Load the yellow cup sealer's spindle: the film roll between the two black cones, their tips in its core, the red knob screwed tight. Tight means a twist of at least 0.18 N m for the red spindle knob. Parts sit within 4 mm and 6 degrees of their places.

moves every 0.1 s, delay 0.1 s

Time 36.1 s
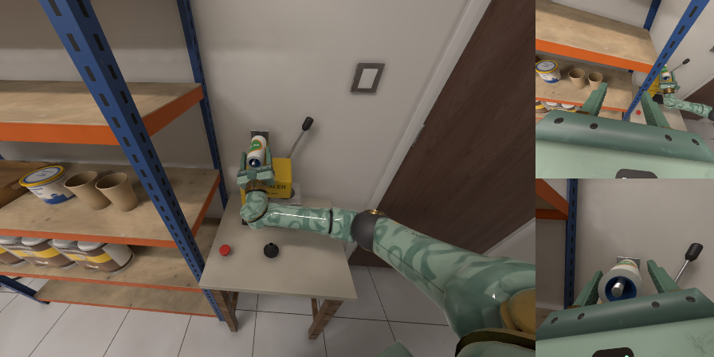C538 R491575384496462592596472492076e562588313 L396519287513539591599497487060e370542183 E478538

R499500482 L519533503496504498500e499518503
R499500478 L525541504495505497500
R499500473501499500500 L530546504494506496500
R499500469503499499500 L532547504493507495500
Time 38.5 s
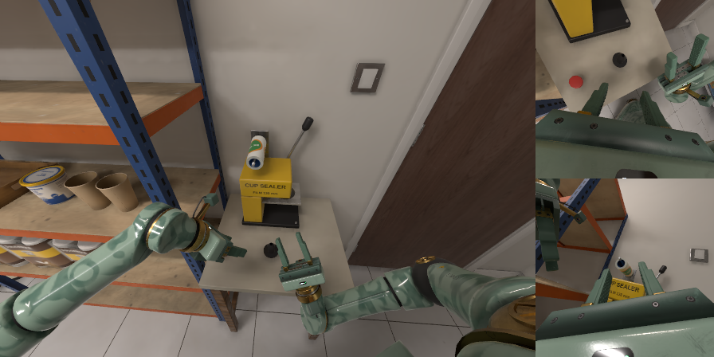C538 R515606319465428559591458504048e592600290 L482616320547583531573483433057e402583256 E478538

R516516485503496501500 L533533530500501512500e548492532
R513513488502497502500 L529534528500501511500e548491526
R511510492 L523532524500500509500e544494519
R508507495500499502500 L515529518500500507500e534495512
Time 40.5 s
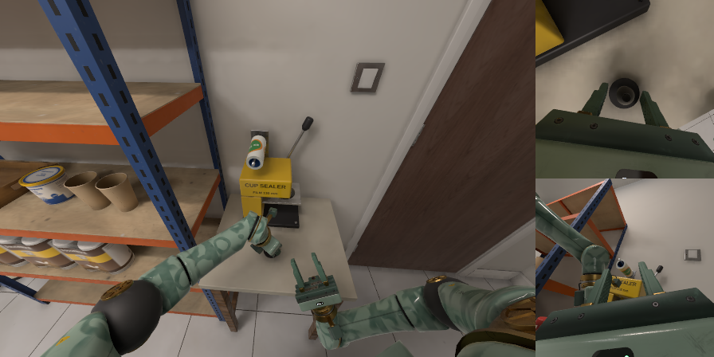C538 R524615310463423552592461509048e594604282 L505656341526593527573500431057e448583272 E478538

hold
hold
R500500499 L500499500500500500460
L500499500500500500460
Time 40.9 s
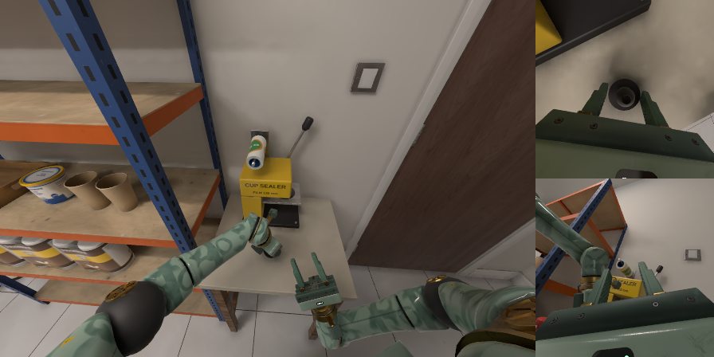C538 R524615311463423552592462509048e594604282 L505657342526592528573500431057e449583271 E478538

L500499500500500500460
L500500500500500500472
hold
hold
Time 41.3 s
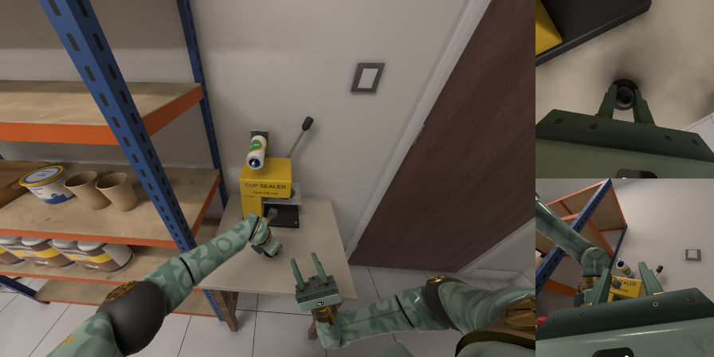C538 R524615310463423552592462509048e594604282 L505657342526592528573500431027e449583272 E478538

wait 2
L500490499
L500478498
L501465495496499496500
L504458490492499493500
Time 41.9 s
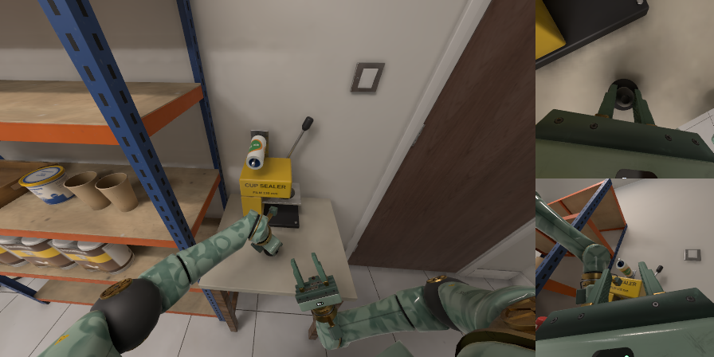C538 R524615310463423552592462509048e594604282 L505653342526592528573500431027e447582272 E478538

L506454484488498490500
L507453480486498488500
L508455479484498488500
L510457480484498488500
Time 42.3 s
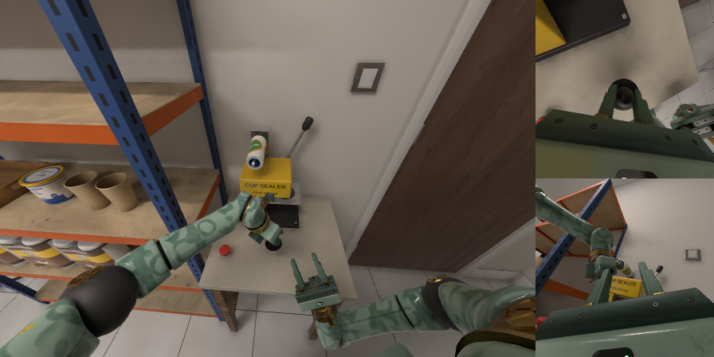C538 R524615310463423552592462509048e594604282 L507635336537591516573481435027e438576275 E478538

L511459480483498489500e497492503
L513458479483498490500
L515458478483498492500
L517462479484499493500
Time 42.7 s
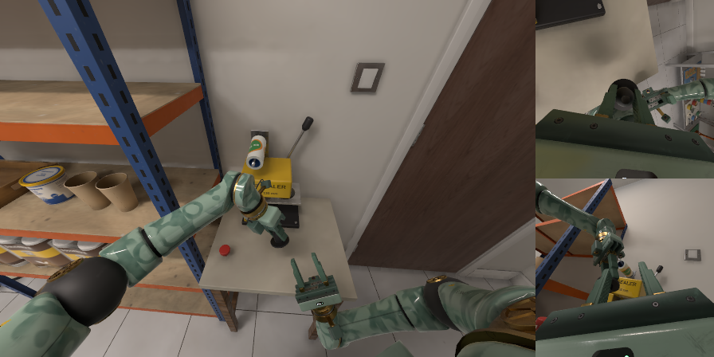C538 R524615310463423552592462509048e594604282 L512617328551586496571456445027e435572277 E478538

L517473481486499495500
L515487484490499496500
L510497489494499498500
L505502494
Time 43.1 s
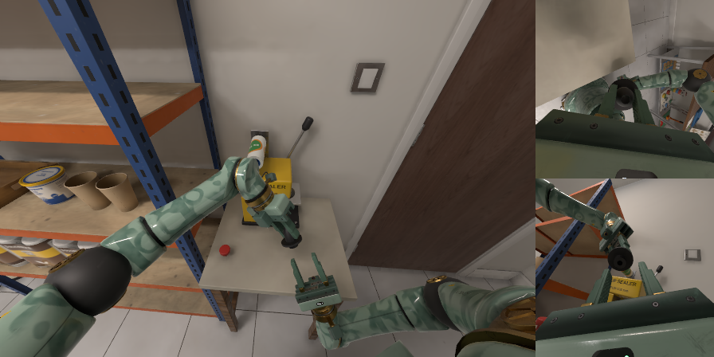C538 R524615310463423552592462509048e594604282 L518606321558579482567441456027e438569278 E478538

hold
hold
L500500499
hold
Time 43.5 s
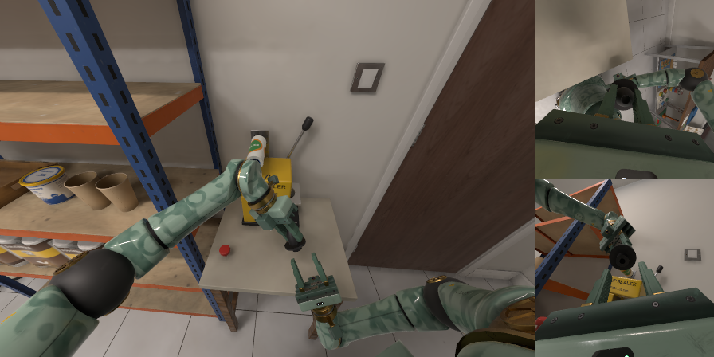C538 R524615310463423552592462509048e594604282 L520606319558579480567439458027e439570278 E478538

R500499500
R497496501
R494492502501500501500
R492488504
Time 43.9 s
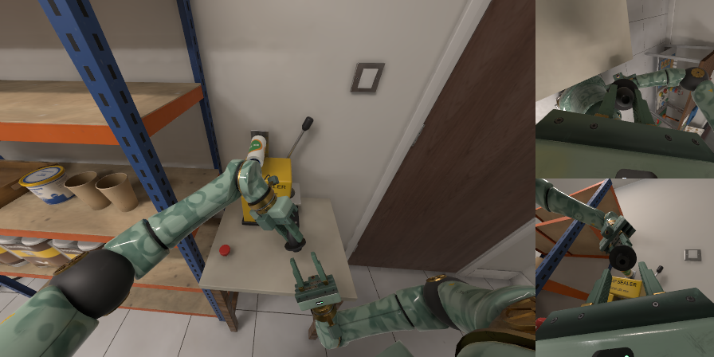C538 R524614311463423552592462509048e594604282 L520607319558579480567439458027e438570278 E478538

R492485505501501502500
R493485506
R494488507
R496491506
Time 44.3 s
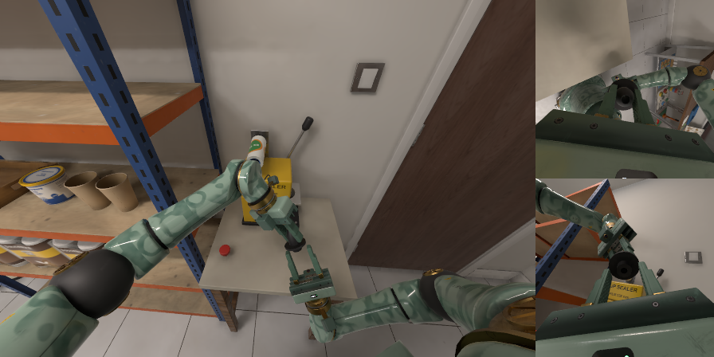C538 R521609313465422552593464507048e593603285 L520607319558579480567439458027e438570278 E478538

R497494504
R498496501
hold
hold
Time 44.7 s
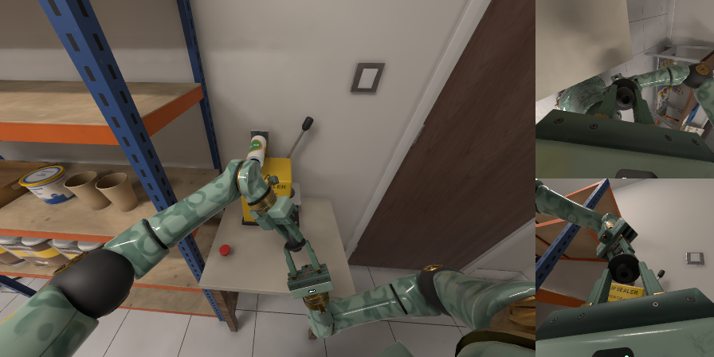C538 R520607315465422552593464507048e593601287 L520606319558579480567439458027e438570278 E478538

R500499500500500500460
R500499500500500500460
R500500500500500499472
hold
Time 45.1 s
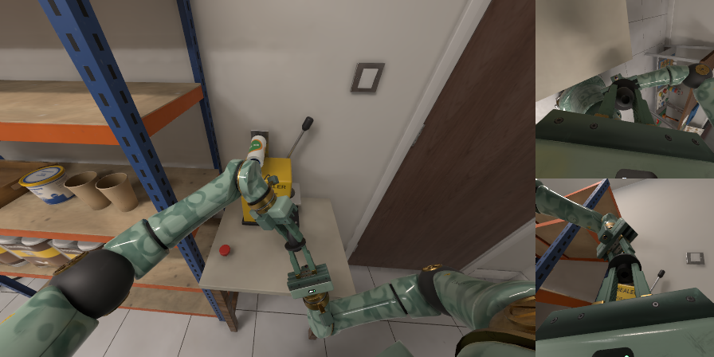C538 R519606315465422552593464507024e593601287 L520606319559579480567439458027e438570278 E478538

hold
R500499500500500500500
hold
hold
L500500499500501500531
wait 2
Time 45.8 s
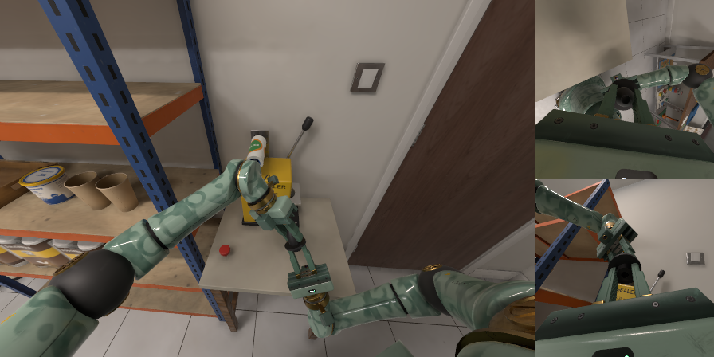C538 R520607315465422552593463507024e593601287 L520606319559578480567439457039e438570278 E478538

hold
R502503498499500500500 L498496501
R504510495497501500500 L494489504
R502511499494503501500 L489482507500499500500
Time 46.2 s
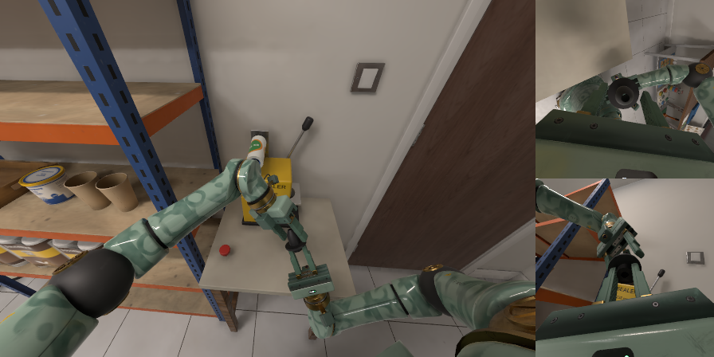C538 R520607314465423553593463508024e594601286 L519606320559578480567439457058e438570278 E478538

R495506507490505501500e494504499 L485478509501498500500
R487499516486507501500 L478480506504497501500
R482492522484508501500 L470487499507495501500
R479487523483508500500 L463496491509493500500
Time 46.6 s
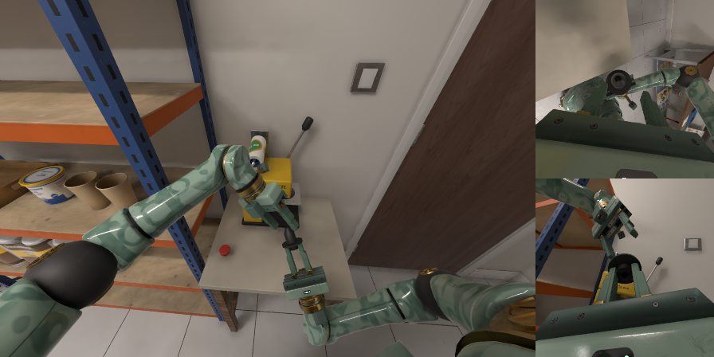C538 R517609319471432567594466506024e592603285 L512598323559580485569441457058e433566279 E478538

R477485522483508500500 L459502486510492500500e450521476
R477484520482509500500 L456505483510491500500e451522470
R478483520482509499500 L456507481510492500500e453520466
R478482519483509498500 L457508479509493500500
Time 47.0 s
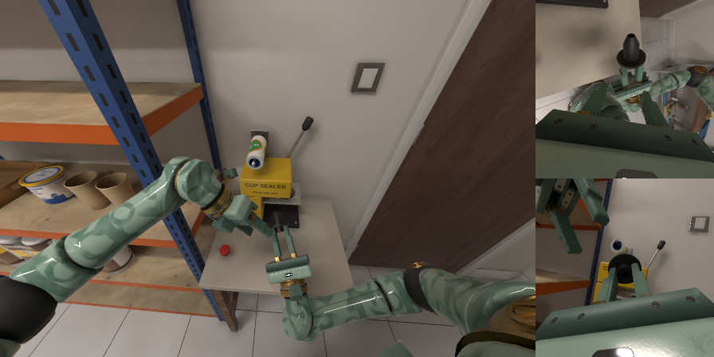C538 R508603328481451585594467503024e587604289 L494599317559581504574448458058e413573270 E478538

R478482518484509498500 L458509479507494499500
R477480518483510499500 L458510478505496499500
R477478519483510499500 L459512477503497499500
R477476520484510498500e460504507 L462512477501498499500
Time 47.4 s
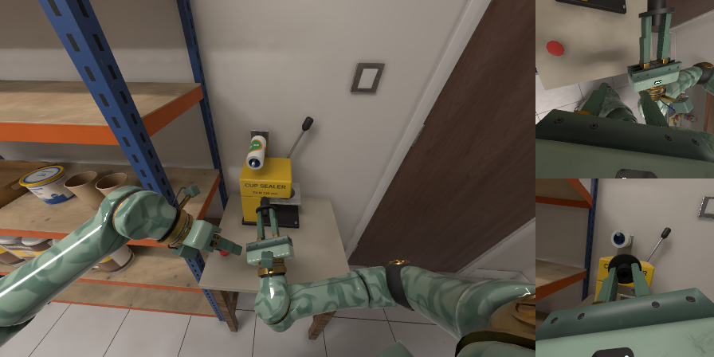C538 R499595337492474596594465498024e577606291 L476602308559579517577451459058e396579253 E478538

R477475521485509498500e456502508 L466512479
R481477520486508499500e459500506 L472511482500500499500
R488482517489507499500 L479509486
R495486513493505499500 L486506489499501499500
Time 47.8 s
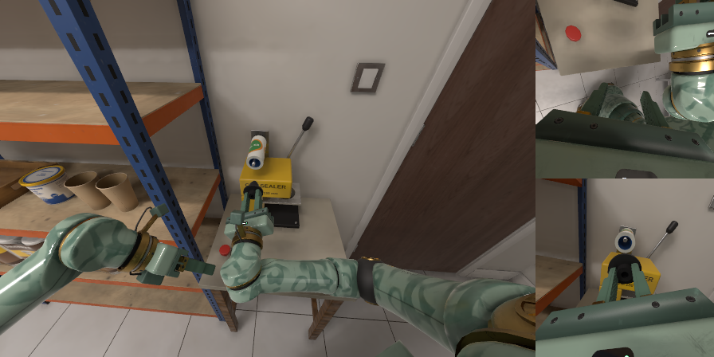C538 R491586345504495600592462494024e560607294 L463607300560578519577450460058e386580238 E478538

R499492509 L492503494
R500496505 L497502498499500499500
R500498502500500500500
L500500499
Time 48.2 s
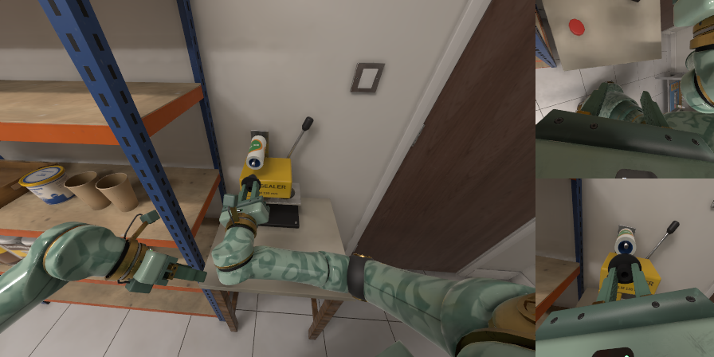C538 R490583349507500600592461493024e555606295 L460609298561577518576449460058e383580233 E478538

hold
hold
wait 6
R501493502
R500486504
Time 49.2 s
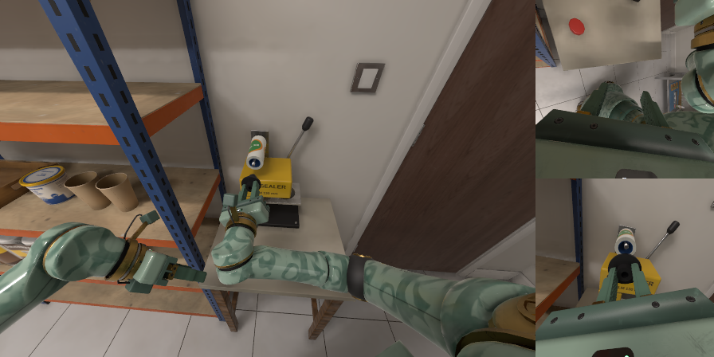C538 R490583349507500600592461493024e554606295 L460609298561577517576449460058e383580233 E478538

R500484506
R500487506
R501491506
R501496505
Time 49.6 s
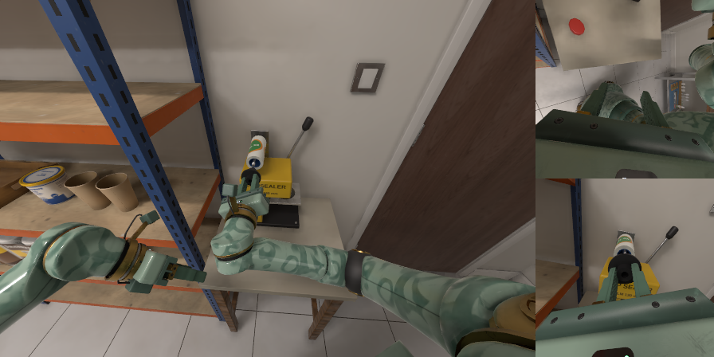C538 R490578351507500600592461493024e553604298 L460609298561577517576449460058e383580233 E478538

R501499505
R501500505
R501500505
R501500505
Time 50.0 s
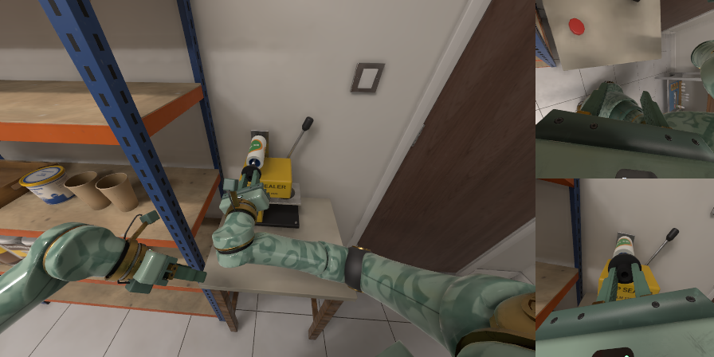C538 R490577353507500600592461493024e554603299 L460609298561577517576449460058e383580233 E478538

R501499503500501500500
R500499501
hold
hold
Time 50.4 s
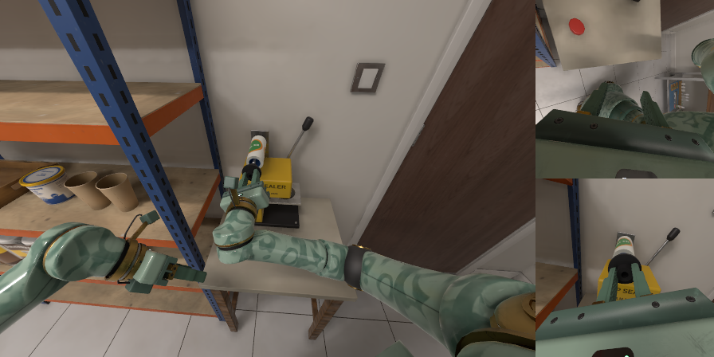C538 R490577355508500600592461493024e553603299 L460609298561577517576449460058e383580233 E478538

R501499505
R502499510
R502499512
R502499511
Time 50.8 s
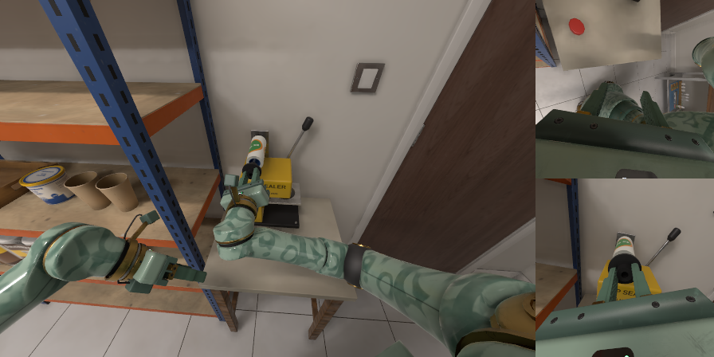C538 R490577357508500600592461493024e554602300 L460609298561577517576449460058e383580233 E478538

R503499515
R503499520
R503499524
R504500528
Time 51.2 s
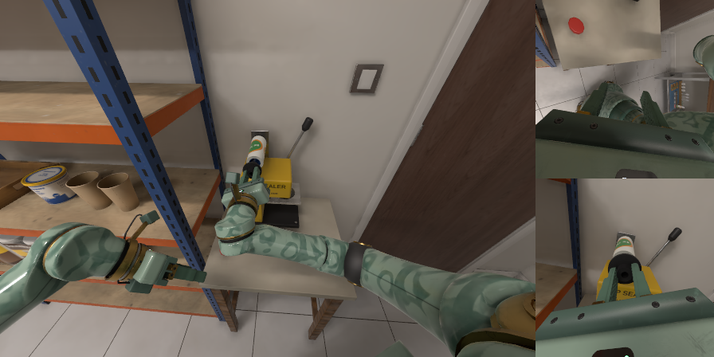C537 R490577359507501600592460494024e554602302 L460609298561577518576449460058e383581234 E478538

R504500526
R503498512
R503498509
R503499512
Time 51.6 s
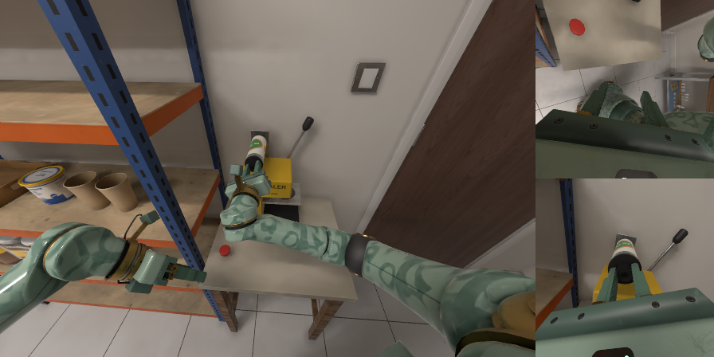C538 R491577366507500600592460494024e556598304 L460609298561577517576449460058e383580233 E478538

R503499512
R503498511
R503498513
R503499514501501501521
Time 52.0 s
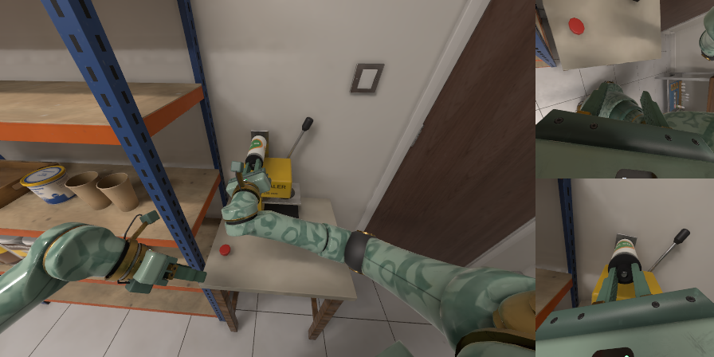C538 R491578369507500600592460494024e556597306 L460609298561577518576449460058e383580233 E478538

hold
hold
hold
hold
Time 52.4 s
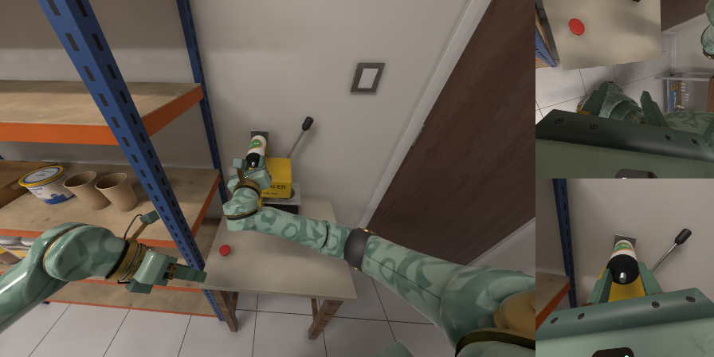C538 R491577371508500600592461493045e556596306 L460609298561577517576449460058e383580232 E478538

R501499501
hold
hold
R500499490
R498500479499500500500
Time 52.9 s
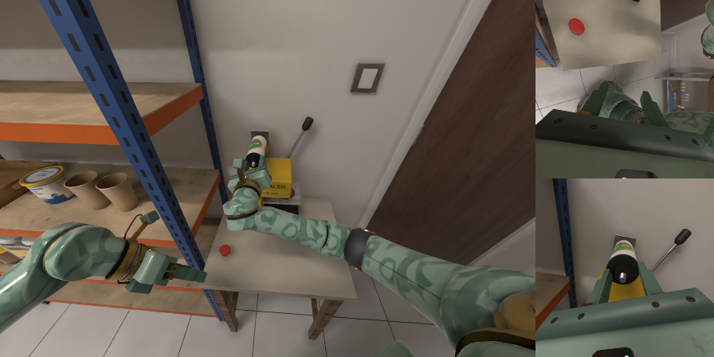C538 R491577372508500600592461493045e556596306 L460609298561577517576449460058e383580233 E478538

R496506472496498501500
R495513472493496502500e500511488
R493526478489494504500
R491537485486492505500
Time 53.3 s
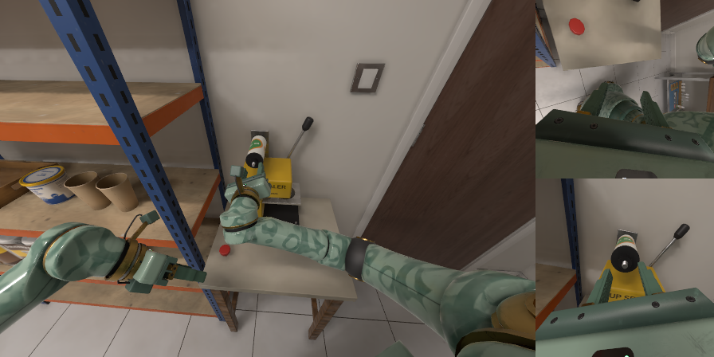C538 R490580362505505600593462497045e556600302 L460609298561577517576449460058e383580233 E478538

R488541491484492505500
R487540493483491505500
R487537494483491504500
R487534494482491503500
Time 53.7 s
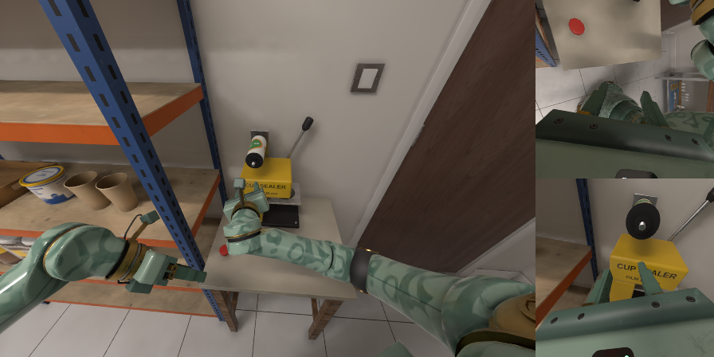C538 R485595358492526596594470516045e558604298 L460609298561577517576449460058e383580233 E478538

R487531493482491501500
R486528492482492501520
R487526492482493500500
R487524492481493498500
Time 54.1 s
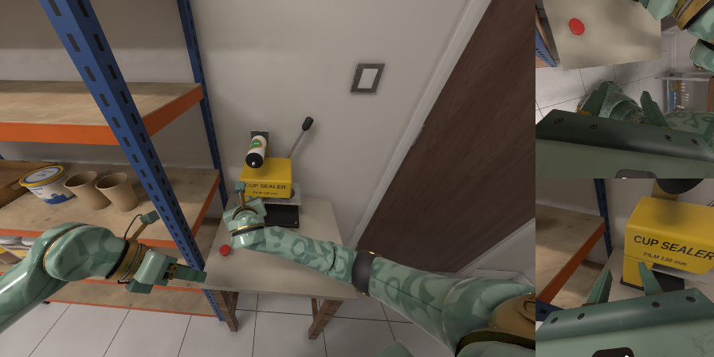C538 R480609355480549585592479534060e558605297 L460609298561577517576449460058e383580233 E478538

R488523491481494497500
R488522490481495496500
R488521490481497495500
R488520489481498495500
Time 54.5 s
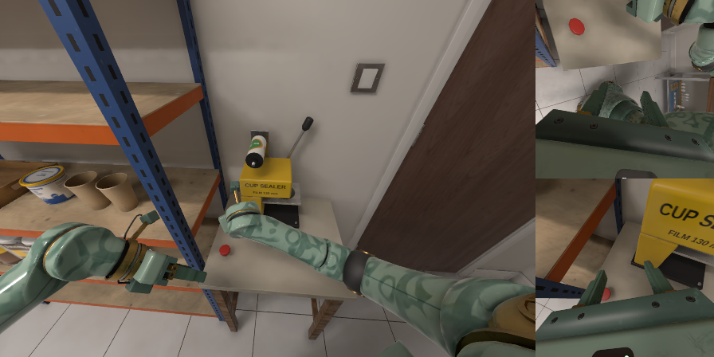C538 R474619352476571567588486546065e553604297 L460609298561577517576449460058e383580233 E478538

R489519489481499494500
R490518489482500494500
R490517488482501493500
R490517488482502493500
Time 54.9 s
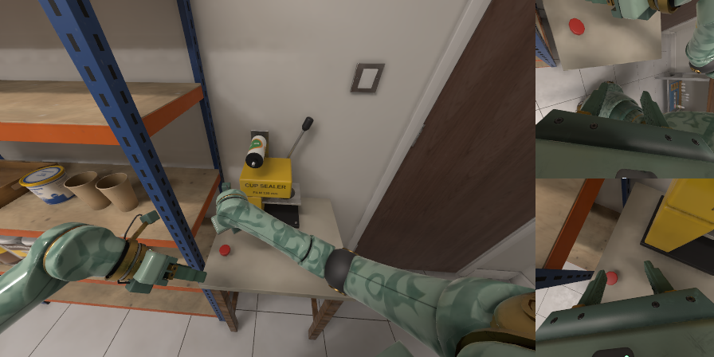C538 R470628348481588545586492551065e543603297 L460609298561577517576449460058e383580233 E478538

R490516488482503493500
R490517488482504493500
R491518488483504493500
R493517489484504494500
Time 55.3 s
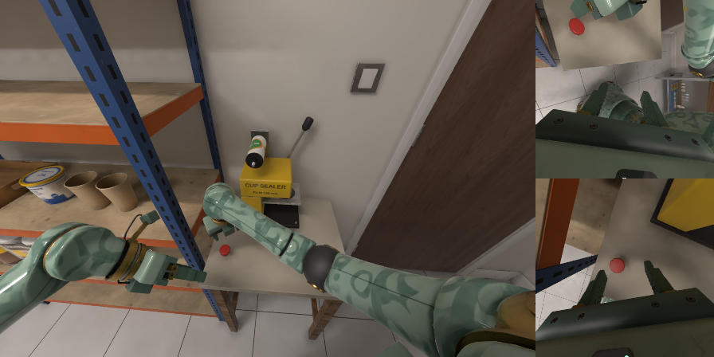C538 R465635343492598520587497549065e531598297 L460609298561577517576449460058e383580233 E478538

R496515492487504496500
R498513494491504497500
R500509497495502498500
R500505499
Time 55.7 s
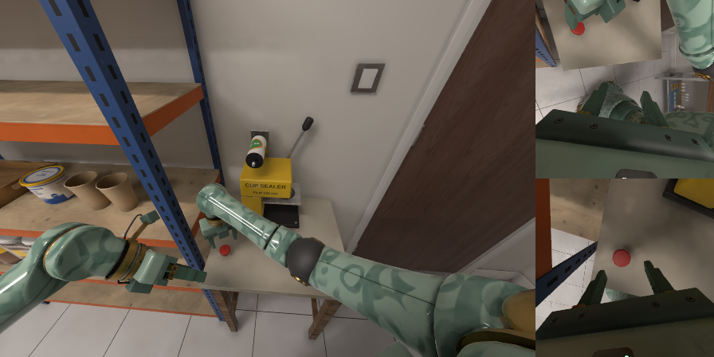C538 R463642339500600501589499545065e523593298 L460609298561577517576449460058e383580233 E478538

R500503500
hold
hold
hold
